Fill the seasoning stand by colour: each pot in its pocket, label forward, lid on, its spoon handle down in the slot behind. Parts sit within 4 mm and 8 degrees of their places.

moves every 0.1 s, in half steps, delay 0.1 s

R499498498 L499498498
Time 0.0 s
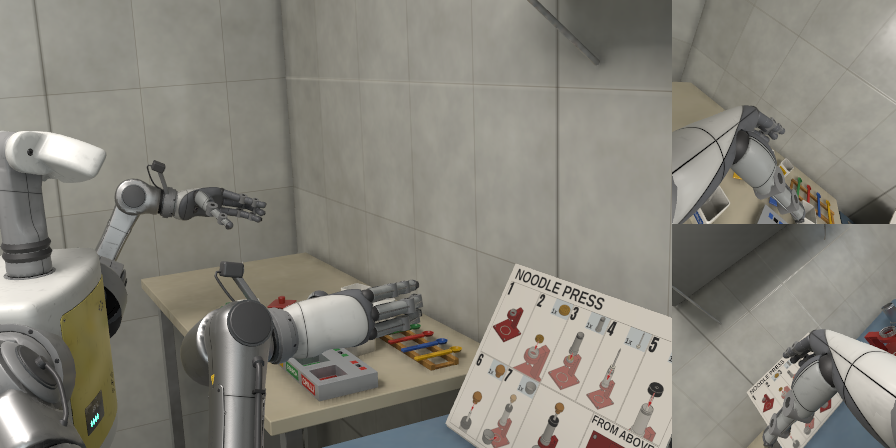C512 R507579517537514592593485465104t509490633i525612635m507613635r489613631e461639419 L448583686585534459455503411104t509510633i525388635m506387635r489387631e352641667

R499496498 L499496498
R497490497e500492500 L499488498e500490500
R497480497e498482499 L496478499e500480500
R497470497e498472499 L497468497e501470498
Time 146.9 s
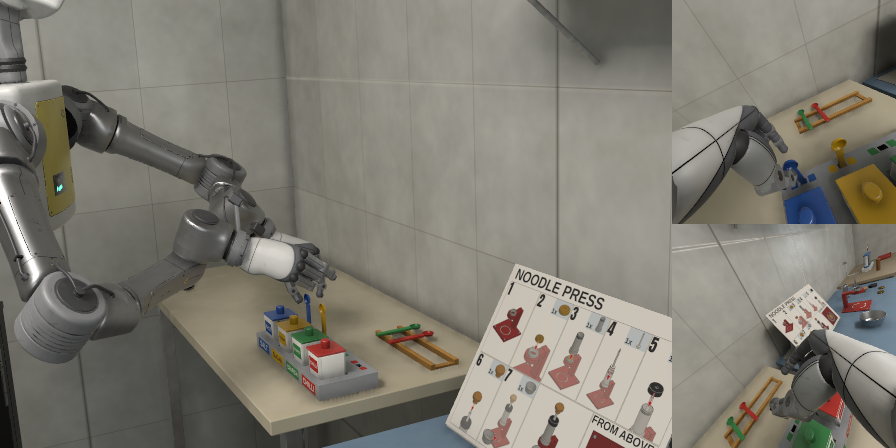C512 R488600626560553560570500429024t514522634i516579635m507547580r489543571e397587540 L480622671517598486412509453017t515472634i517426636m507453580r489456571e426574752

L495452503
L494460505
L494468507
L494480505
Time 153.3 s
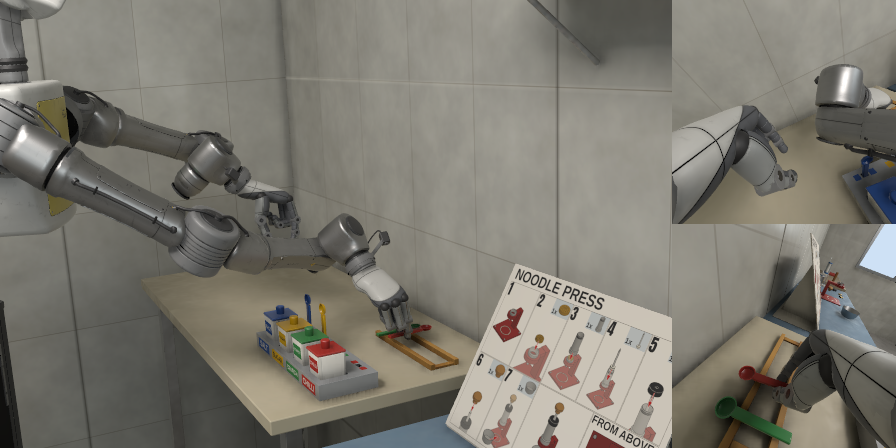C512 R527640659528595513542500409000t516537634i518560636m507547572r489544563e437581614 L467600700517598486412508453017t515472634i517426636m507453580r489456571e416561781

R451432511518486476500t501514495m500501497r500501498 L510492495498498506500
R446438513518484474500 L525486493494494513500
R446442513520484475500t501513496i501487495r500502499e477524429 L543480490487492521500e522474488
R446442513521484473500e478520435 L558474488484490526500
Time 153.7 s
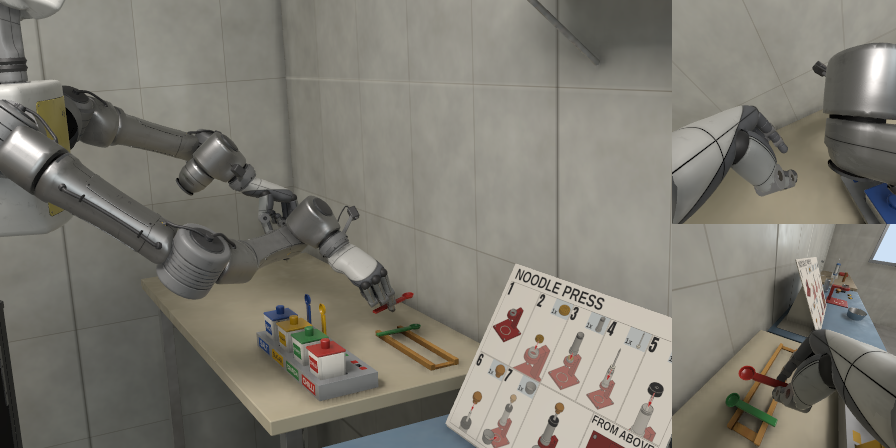C512 R519627662540588525550502414000t516537634i518560636m507548568r489545561e434586600 L469599699513598484413503451017t515472634i517426636m507453580r489456571e418560780

R444442513521484473500t502514496i502486495m500501499e475518443 L565470486481490530500
R444442515521484473500e473518450 L565470484481490530500
R445442515519484472500e476516455 L563472485481490528500
R447444516519484472500e476516460 L562474487481490530500
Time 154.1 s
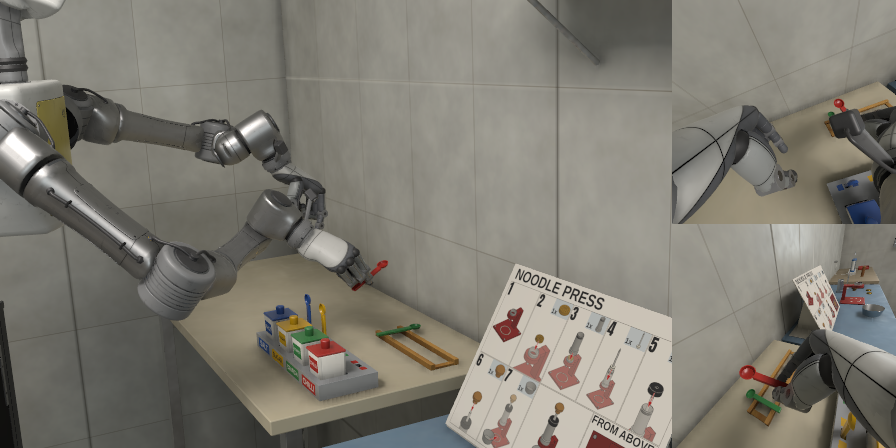C512 R506612666553572544561503421001t516537634i518560636m507549567r489547560e427591585 L484593695490595470420475446017t515472634i517426636m507453580r489456571e425552773

R452448515518486474500t502513496i502487495e477514466 L565476486479488529500
R458454515517486478500t502512496e481510473 L565476486479488527500
R478468518513490485500t501511496i501488495e491504489 L564480488479490527500
R498482520507494492500e502500507 L562482487477490527500
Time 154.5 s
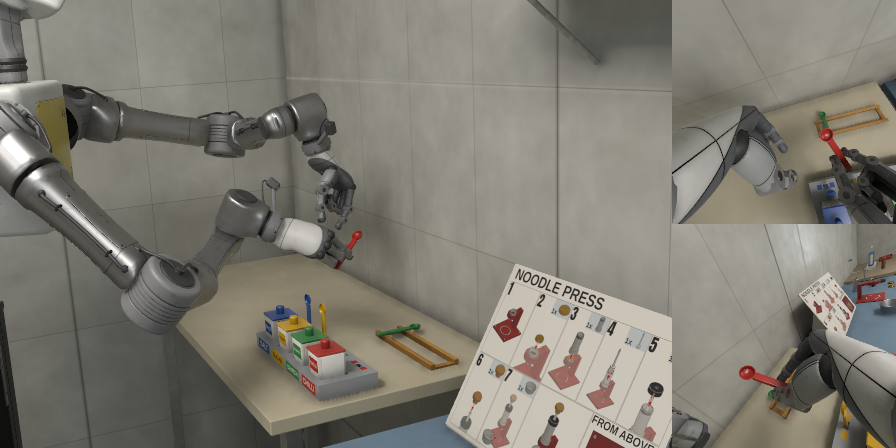C512 R498602669559558556568501427001t516537634i518560636m507549567r489547560e424593580 L495589692475586456431452446017t515472634i517426636m507453580r489456571e431549766

R504492514t502514496i502487495e505498510 L562484487477488527500
R500496506501500498500t502514496e503498503 L555492483480488525500
Rt502514496 L522516469484492518500
Rt502514496 L488540457491494510500
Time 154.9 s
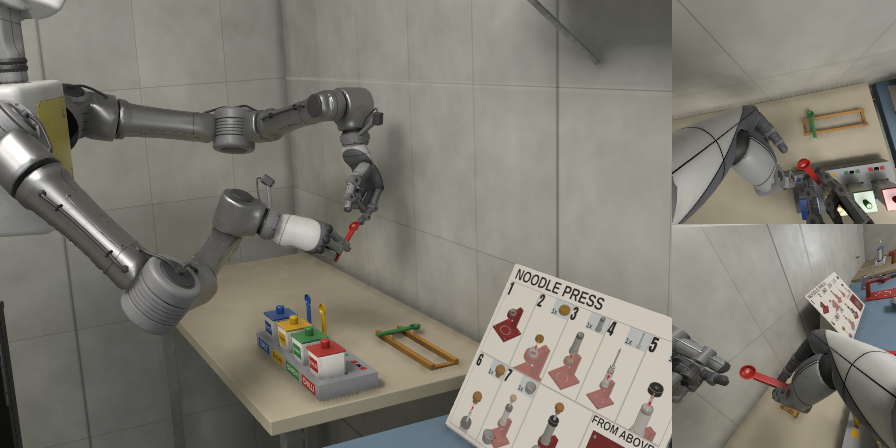C512 R499600672560554559570500429001t516537634i518560635m507549567r489547560e424593581 L509586687461569439449429452017t515472634i517426636m507453580r489456571e438545750

Rt502514496 L475540465496496505500
L478526477
L486514490
hold
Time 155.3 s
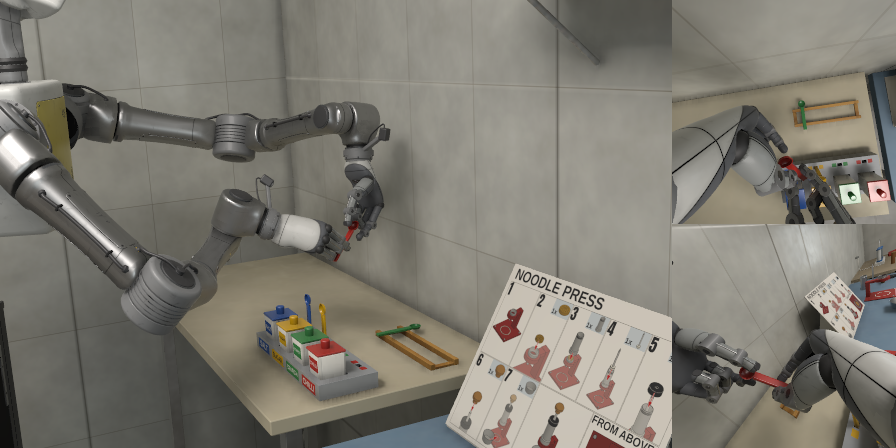C512 R498600672560553559570500429001t516537634i518560635m507549567r489547560e424593581 L506592681459565436453425453017t515472634i517426636m507453580r489456571e437549749

hold
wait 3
L496498501
R498498501
hold
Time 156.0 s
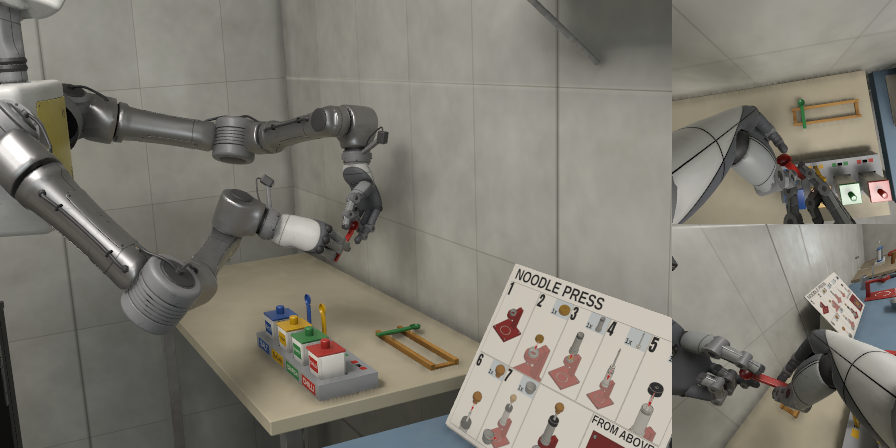C512 R498600672560553559570500429001t516537634i518560635m507549567r489547560e424593581 L505593680460566436453425453017t515472634i517426636m507453580r489456571e437550749

L498496501
hold
hold
L492498498495498496500t501498501i500504500
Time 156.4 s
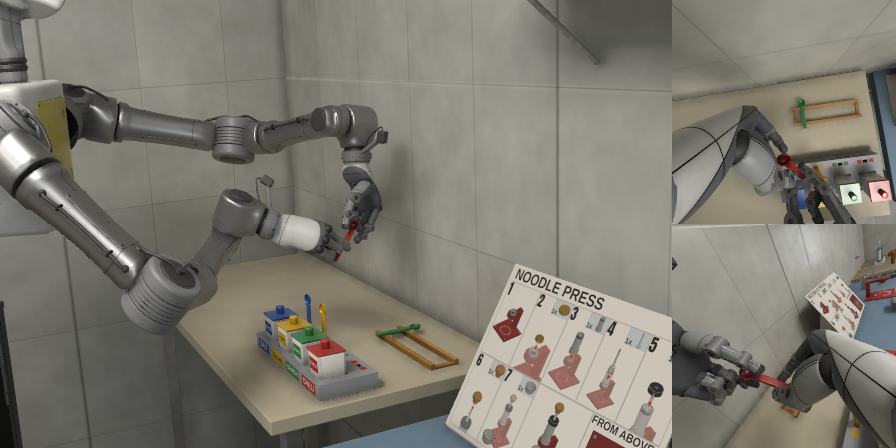C512 R498600672560553559570500429001t516537634i518560635m507549567r489547560e424593581 L505593680460566436453425453017t515472634i517426636m507453580r489456571e437550749

L490498497491496495500t501496501i500506500
L490498499490496497500i500506499
L492498500492496498500t501495500i500506500
L494498498496498499500t501494500i500505500
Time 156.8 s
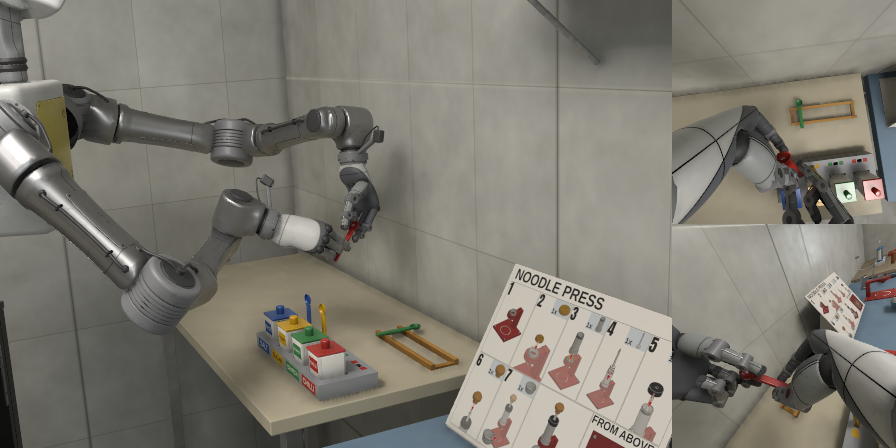C512 R498600673560553559570500429001t516537634i518560635m507549567r489547560e424593581 L504593680462563432452424455011t515469635i517431636m507453580r489456571e435553753

Lt501494500i500505500
Lt501495500i501506500
Lt501495500i501505500
Lt501495500i501505500
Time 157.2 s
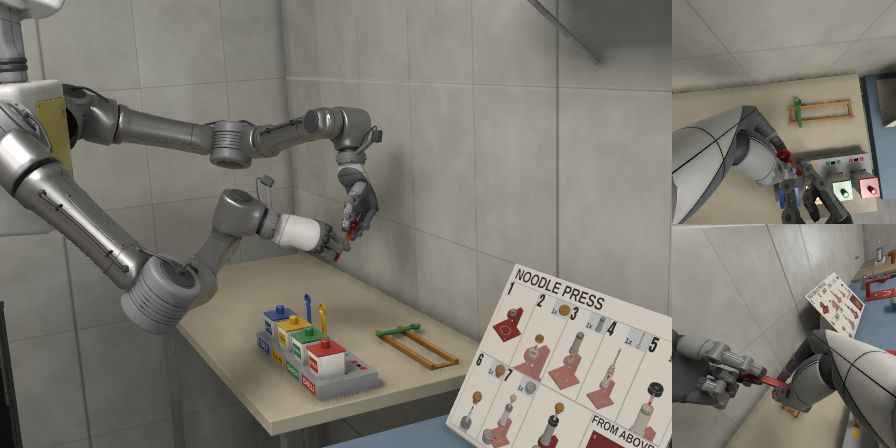C512 R498600672560553559570500429001t516537634i518560635m507549567r489547560e424593581 L504593680463562431452424456000t516462635i517438636m507453580r489456571e435553753

Lt501495500i501506500
Lt500498499i500502499
Lt501493497i501508497m500500499r500500499
Lt501487495i502512495m500500497r500500497
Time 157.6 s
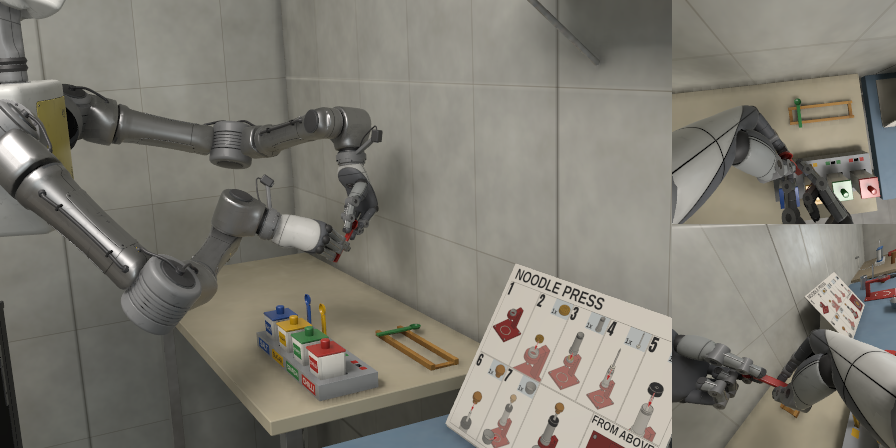C512 R498600672560553559570500429001t516537634i518560635m507549567r489547560e424593581 L504593680463562431452424456000t517460635i518440636m507453580r489456571e435553753

Lt501485495i502515494m500500496
Rt501507498i501493498 Lt501487496i502514495r500500497
R496500499t500501500i500499500 Lt501487496i502513495m500500497r500500497
Rt500499500i500501500 Lt501488496m500500497r500500497
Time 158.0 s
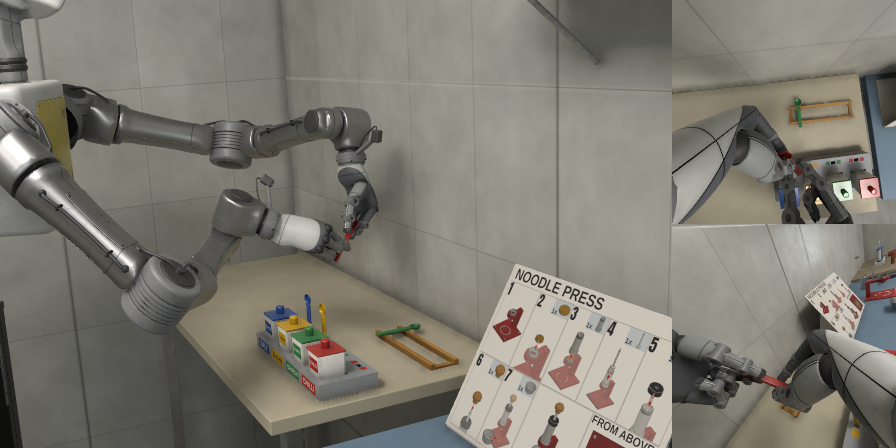C512 R498600672560553559570500429002t516537634i518561636m507549567r489547560e424593581 L504593680463563431452424456000t517458634i517441636m507453576r489456567e435553753

R497500497 Lt501488496m500500497r500499497
R489500488t500499500i500501500 L502494501501500498500t501488496i502512495m500500497r500499497
R476504474t500499500i500501500 L509488498504502495500t501489496m500500497r500499497
R462502451500498500500t499495499i499505499m500500501 L509494478509504490500t501489496m500500497r500499497
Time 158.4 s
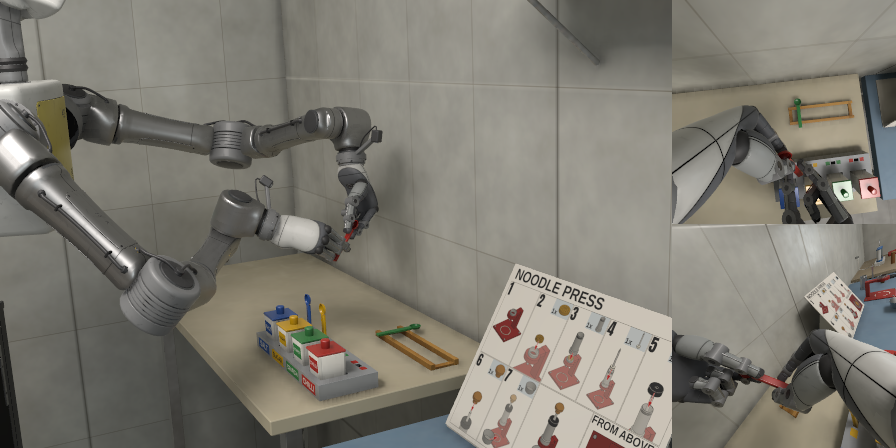C512 R497600671560553559570500429004t516535634i518562636m507549567r489547560e422594578 L504593680464563431452424456000t517458634i518441635m507453572r489455563e435553753

R453498428498496501500t499492500i499510499m500500502r500498505e468496424 L503510447515508484500t501489496i502512496m500500497
R449488410497496503500t499490500i499512500m500499508r500497507e465482408 L496524422519510477500t501489496m500499497r500499498
R452482402496494505500t498490500i499512500m500498508r500497507e461472401 L495530413523510473500t500489497r500499499
R454480401494494505500t499494500m500499504r500499506e455464397 L495530413521508473500t500489497m500499499
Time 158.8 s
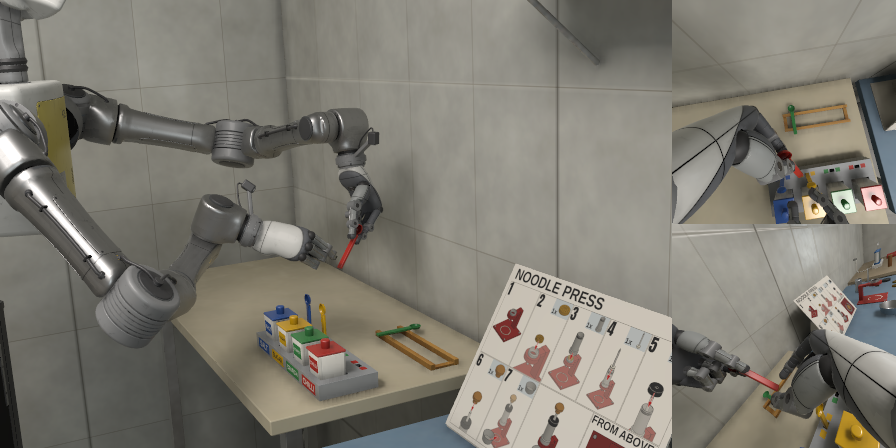C512 R489600658558555560571500430016t515528634i517571635m507549570r489545565e416593565 L506595671467573440442434452000t517458634i518441636m507453569r489454561e437552746

R456480402494494505500t500498500m499500502e452456396 L494532415521508473500t500489496
R454482403494494505500m499500505r500500503e445446396 L494532415521510473500t500489496
R454482403494494505500e438438398 L494532415523510473500t500489496
R454486401494494505500e430426400 L493532412523510473500t500489496
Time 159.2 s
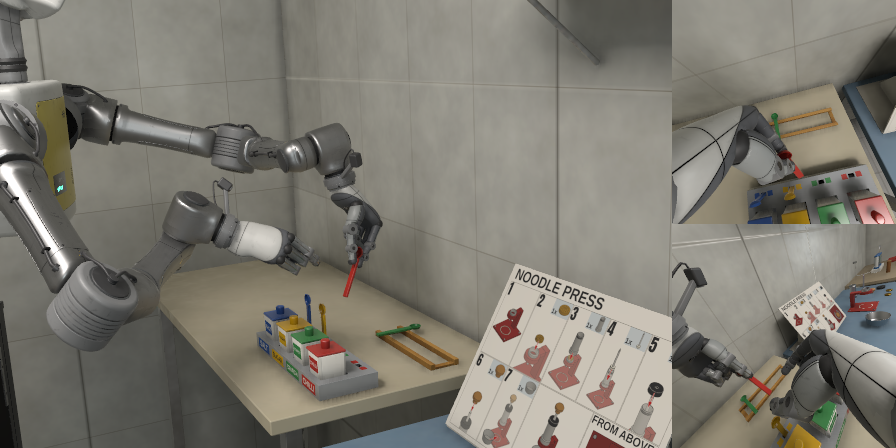C512 R479596636554559560575500433024t514523634i516579635m507547577r489544571e405584542 L506603653479587455427455448000t517459634i518441636m507452568r489454560e440554732

R456488402494494505500e424416404 L492534414521510473500t500489496
R454490403494494505500e418404411 L492534414521510473500t500489496
R454492403493494504500e413392420 L493534417521510473500t500489497
R456492402493494504500e410378432 L494532421520508475500t500489497
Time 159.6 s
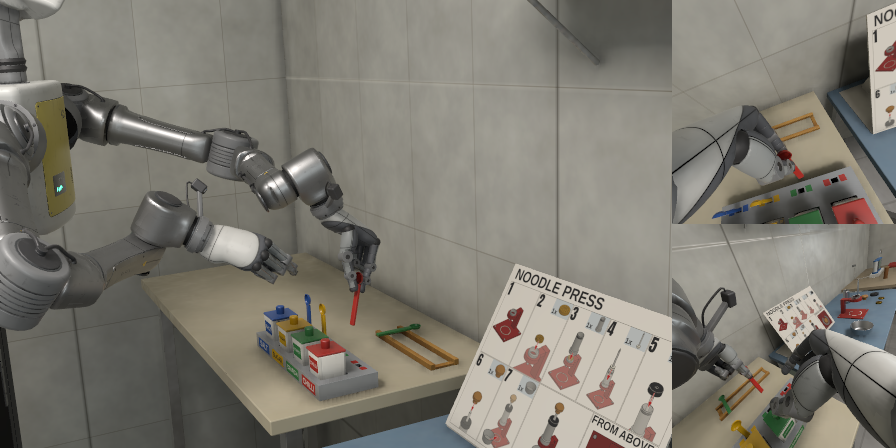C512 R468594612548564560578500437024t514523634i516579635m506547580r489543571e383560517 L505612632496596473416482449000t517459634i518441636m507452568r489454560e439555707

R456494402494494505500e412364445 L492532427518508476500t500489497e478494400
R456502410494494505500e420370462 L493530446514506481500t500489496e480488419
R458514417494494505500e425404478 L496526472508504488500t500489496e488486449
R470524439495496503500e436460490 L500520494t500489496e493492473
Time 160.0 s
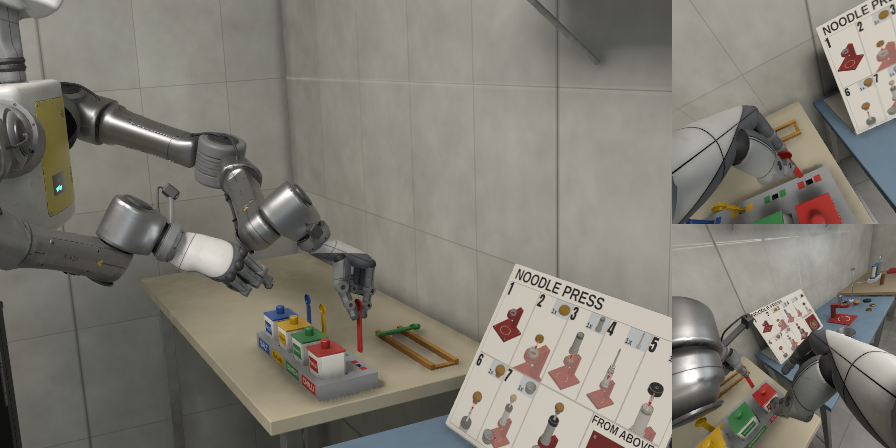C512 R460594593544568559580500440024t514523634i516579635m506547580r489543571e370539509 L505618619508598484412500453000t517459634i518441636m507452568r489454560e435554693

R484530470498498501500e457516498 Lt500489496e498496487
R495526490e475536499 L499500504t500489496
Re489526501 Lt500489496
Lt500489497
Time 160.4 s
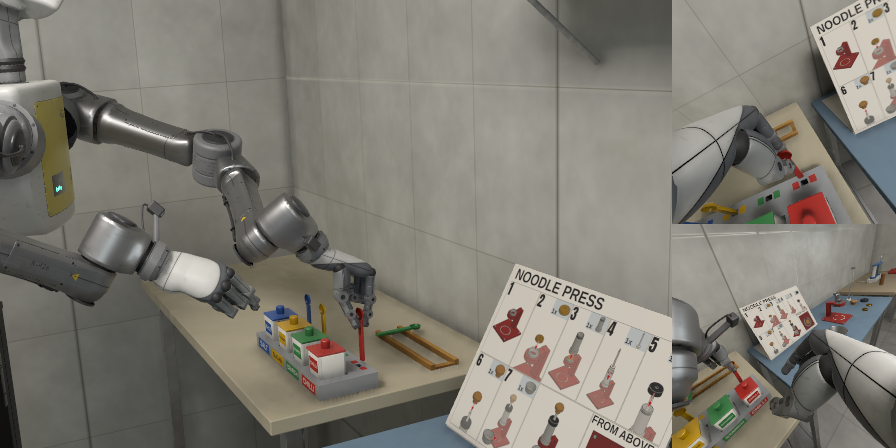C512 R456600584541569559582500442024t514523634i516579635m506547580r489543571e360537508 L505621618510598485412502453000t517459634i518441636m507452568r489454560e435553691

Lt500489497
Lt500489496
Lt500489496
Lt500489496
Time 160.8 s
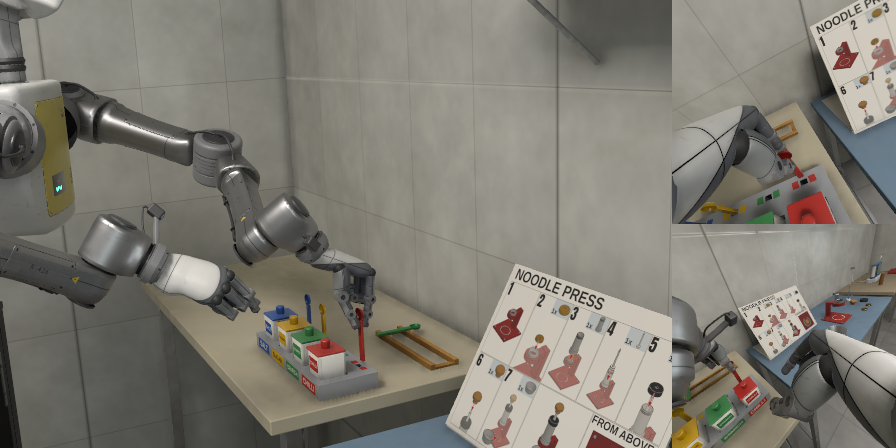C512 R456600584542569559581500442024t514523634i516579635m506547580r489543571e359538508 L505621618510598485412502453000t517459634i518441636m507452568r489454560e435553691

R497498503 L497498503t500489496
Lt500489496
Lt500489496
Lt500489497
Lt500489497
Lt500489497
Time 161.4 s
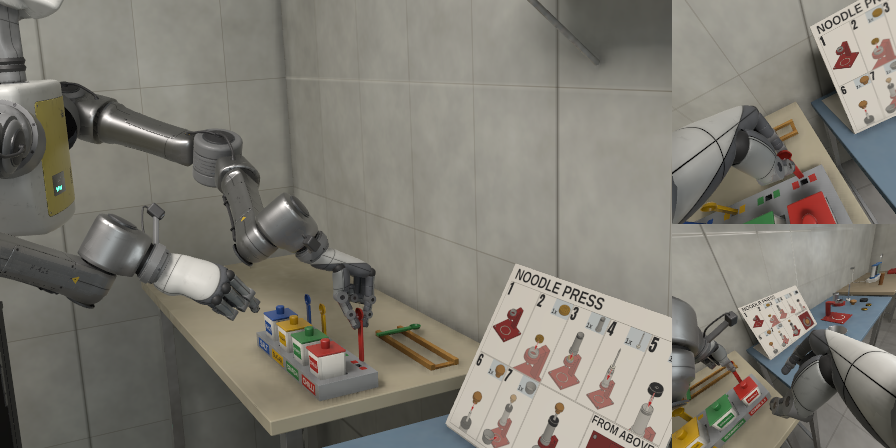C512 R456600584542569559581500442024t514523634i516579635m506547580r489543571e359538508 L505621618510598485412502453000t517459634i518442636m507452568r489454560e435553691

L494498500501502498500t500489496
L490500499499504498500t500489496e502494501
L487502500498504499500t499489496e504490501
L489502501498504499500t499489496e504490499
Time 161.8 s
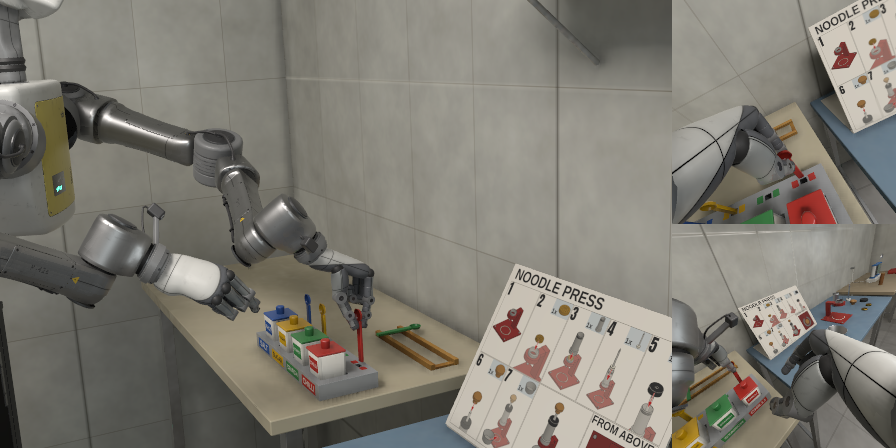C512 R456600584542569559581500442024t514523634i516579635m506547580r489543571e359538508 L504622617511598485411503455000t517459634i518442636m507452568r489454560e436551692

L494506500t499489496e499498496
L496508501t499489496
L498508501t499489496
L497508503t499489497
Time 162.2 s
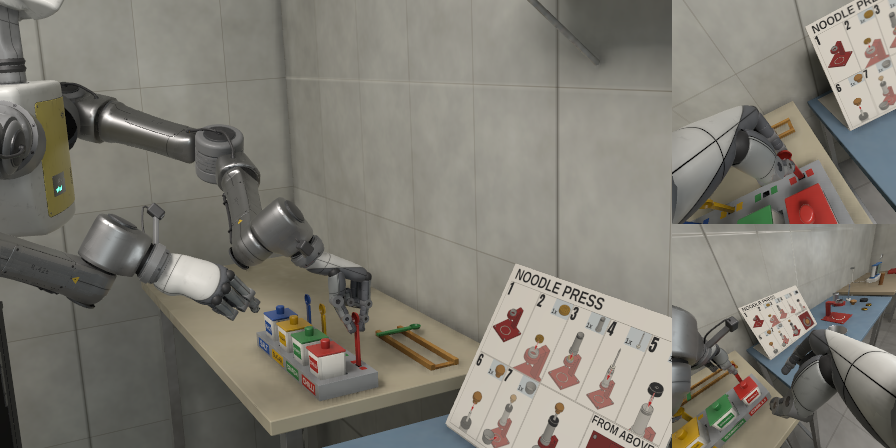C512 R456600584542569559581500442024t514523634i516579635m506547580r489543571e359538508 L504624617510598484410502456000t517459634i518442636m507452568r489454560e436551692

L497510503t499489497
L497510503501500498500t499489497
L498508501501500496500t499489496
L498508501502500494500t499489496
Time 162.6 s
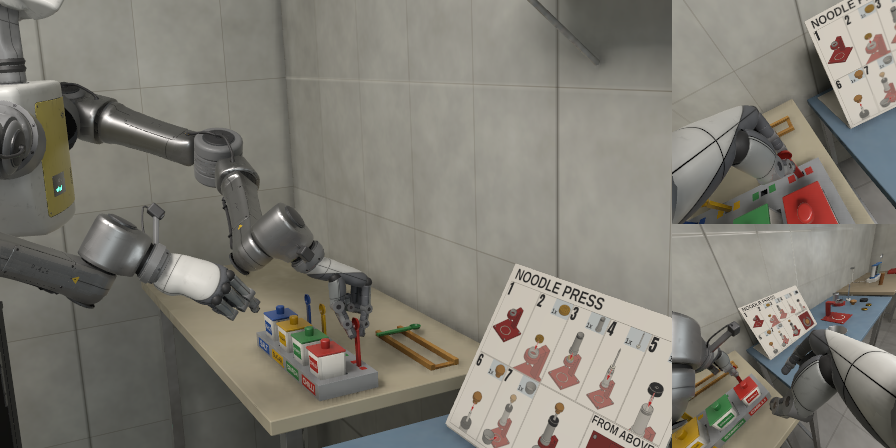C512 R456600584542569559581500442024t514523634i516579635m506547580r489543571e359538508 L504626617511598485410503456000t517459634i518442636m507452568r489454560e435553691

L498510501502500494500t499489496
L499510504502502494500t499489496
L499508504502500494500t499489496
L499508504t499489496
